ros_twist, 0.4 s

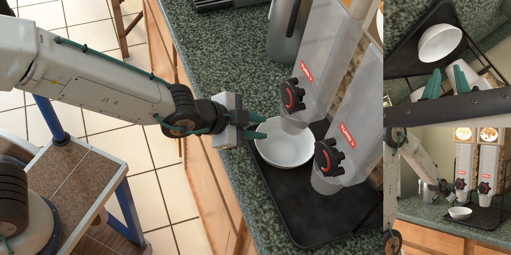R 651 373 1058, 59 57 -56, -44 82 37, 27. Camera 762 -145 1773, -28 51 -81, 88 47 -1

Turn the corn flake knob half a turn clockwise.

twist: {linear: {x: 0.001, y: 0.000, z: 0.079}, angular: {x: -0.31, y: -1.04, z: 0.52}}
gripper: {position: 0.068}
